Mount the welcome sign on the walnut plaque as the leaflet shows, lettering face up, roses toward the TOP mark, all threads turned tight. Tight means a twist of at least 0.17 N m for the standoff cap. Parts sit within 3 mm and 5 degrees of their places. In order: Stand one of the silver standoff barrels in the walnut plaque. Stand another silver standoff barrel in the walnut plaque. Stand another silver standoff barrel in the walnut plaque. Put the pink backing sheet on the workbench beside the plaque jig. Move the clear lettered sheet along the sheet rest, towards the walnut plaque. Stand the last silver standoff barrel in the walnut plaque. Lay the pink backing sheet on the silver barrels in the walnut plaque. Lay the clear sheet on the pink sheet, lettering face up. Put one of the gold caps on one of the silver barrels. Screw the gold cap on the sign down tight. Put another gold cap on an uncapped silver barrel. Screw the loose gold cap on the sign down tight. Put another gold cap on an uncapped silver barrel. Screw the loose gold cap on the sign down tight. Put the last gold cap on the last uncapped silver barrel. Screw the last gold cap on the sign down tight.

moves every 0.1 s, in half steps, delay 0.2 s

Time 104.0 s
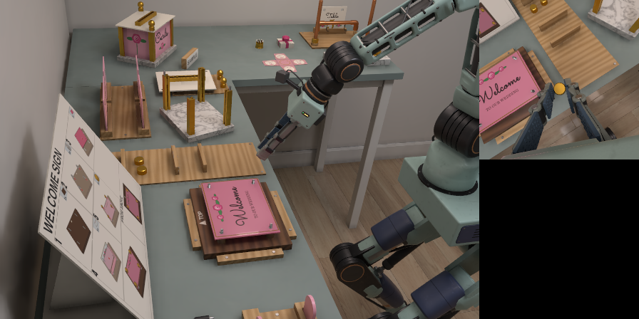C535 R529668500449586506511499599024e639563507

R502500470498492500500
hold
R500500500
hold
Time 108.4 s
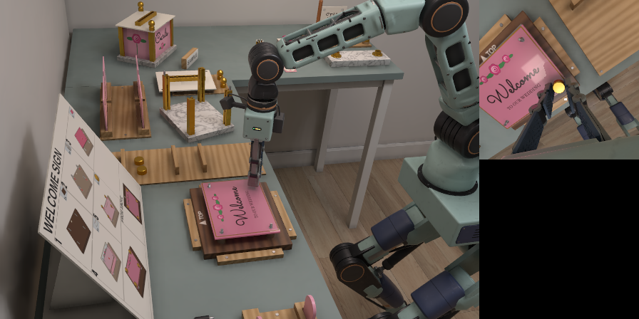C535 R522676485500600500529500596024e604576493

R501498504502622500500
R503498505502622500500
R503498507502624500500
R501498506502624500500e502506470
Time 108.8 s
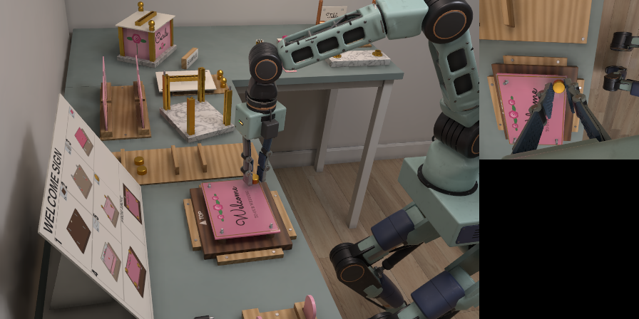C535 R522676485500600499592500538024e604577488

R503498507502622500500
R503498505502624500500
R503498505502624500500
R505498505502622500500e504512464
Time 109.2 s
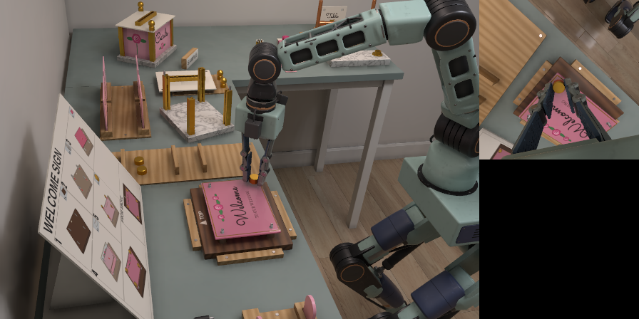C535 R521676485500600499587500451024e605578483

R505498505502622500500
R505496503502622500500
R505496503502622500500
R505496503500622500500e501522459
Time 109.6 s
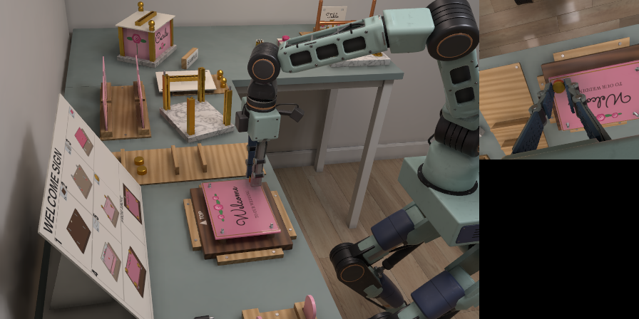C535 R521676486499600499515499401024e605580476

R506496501500620498500
R506496501500620498500
R506496501502624500500
R506496499502622500500e499528459
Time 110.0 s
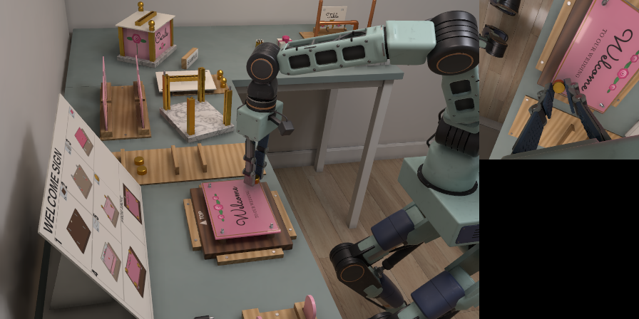C535 R521676486500600500432499427024e605585468

R504496499500620500500
R504496499500622500500
R504496499500622500500e496536462
R502496498502612502500
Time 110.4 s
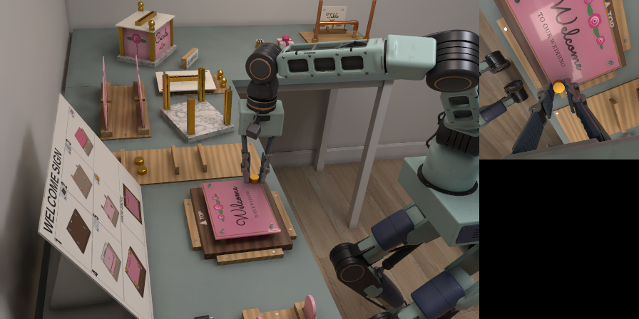C535 R522676486500600500400500508024e605590461

R502496500502572500500
R502496500500526500500
hold
hold
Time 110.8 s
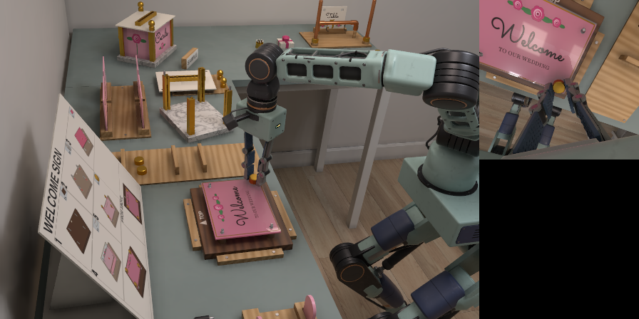C535 R522676486500600500424500566024e603597454

R502496500500500500510
R502496500500500500508
hold
hold
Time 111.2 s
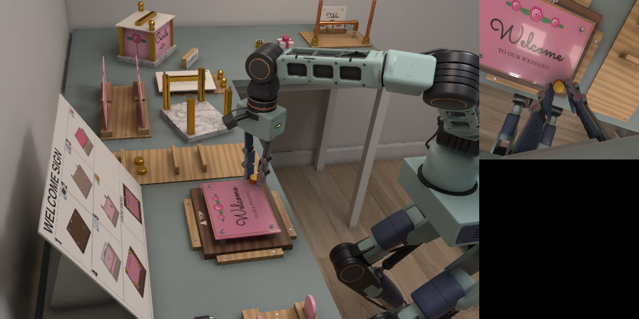C535 R522676486500600500426500567028e604597454

R498500500500472500500
R500500500500426500500
R500500502500392498500e504472528
R500500500500382498500
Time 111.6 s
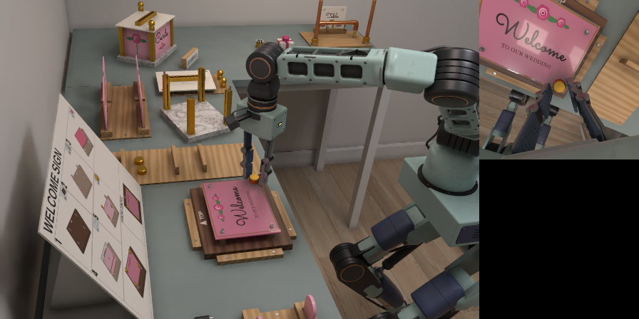C535 R522676486500600500416500555032e604596455

R498500500500380498500
R500498502498380500500e505470536
R500500500498380500500
R500502498500380498500
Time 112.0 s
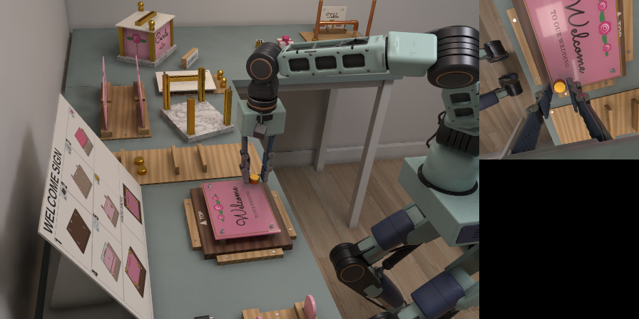C535 R522676486500600500402500481032e605589462

R500500500500380498500
R500500500500380498500e501482535
R500500500498382500500
R500500500498382498500
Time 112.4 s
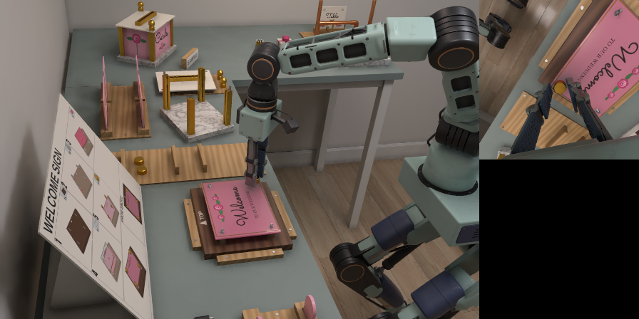C535 R522676486500600500464500407032e605583470

R500498502500382498500e500486529
R500500500500378500500
R500500498498380500500
R500500502500382498500e497492526
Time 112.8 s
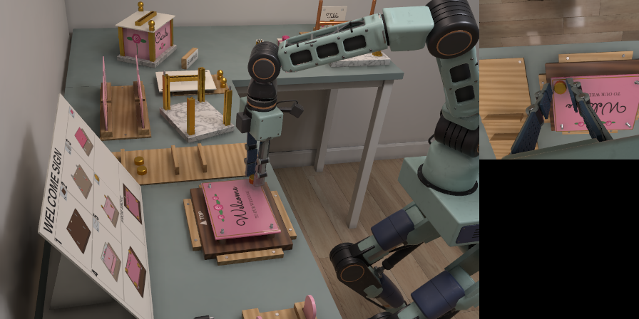C535 R522676486500600500551500414032e605580478

R500500500500380498500
R500502498500378498500
R500500502498380500500
R500500500498382500500e499494522
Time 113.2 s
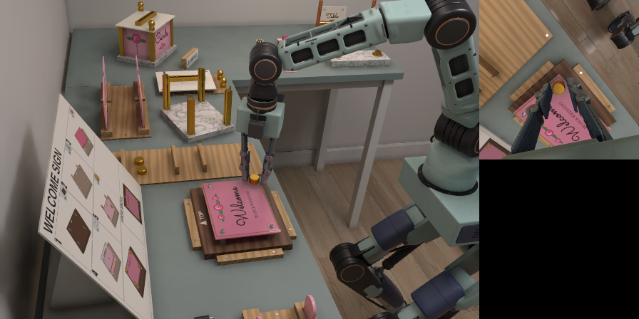C535 R522676486500600500597500475032e605578484

R500500500500378500500
R500500498500378498500
R500500502500380498500
R500500500498382500500
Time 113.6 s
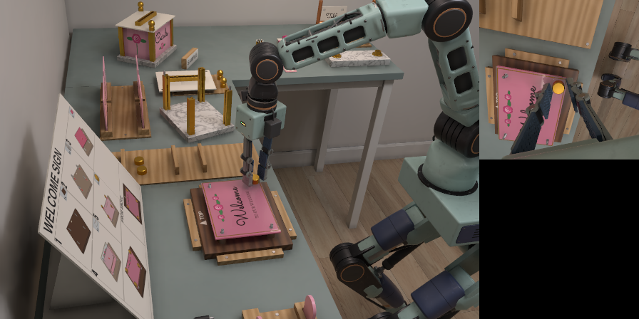C535 R522676486500600500572500569032e604576489

R500500500498408500481e499498512
R500500500500456500500
hold
hold
